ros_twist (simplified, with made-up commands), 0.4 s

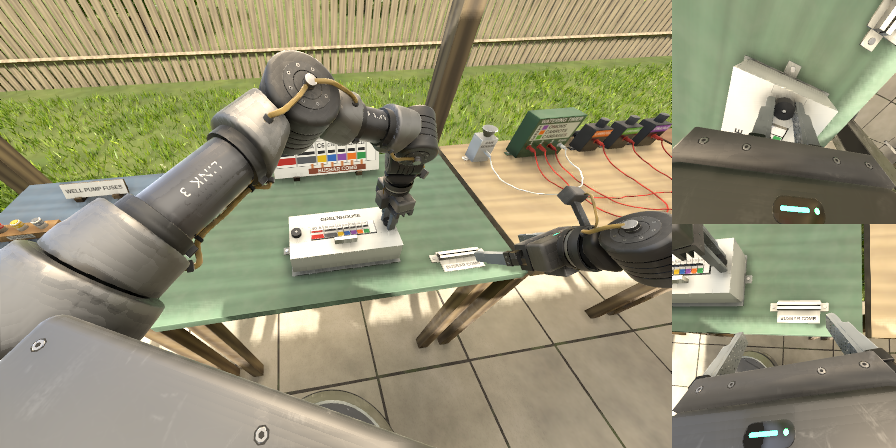R 509 -233 1036, 49 38 -79, 61 -79 0, 110. L 602 7 943, 0 0 -100, -81 -58 0, 25. Base. Head 16 49. Camera 125 21 1453, 63 18 -75, 28 -96 0

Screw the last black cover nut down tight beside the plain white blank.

right_twist: {linear: {x: 0.000, y: 0.000, z: 0.000}, angular: {x: 0.00, y: 0.00, z: 0.00}}
right_gripper: {position: 0.110}
left_twist: {linear: {x: 0.001, y: -0.001, z: 0.000}, angular: {x: 0.00, y: 0.00, z: -2.00}}
left_gripper: {position: 0.018}
cmd_vel: {linear: {x: 0.000, y: 0.000}, angular: {z: 0.000}}
head: {pan: 0.00, tilt: 0.00}
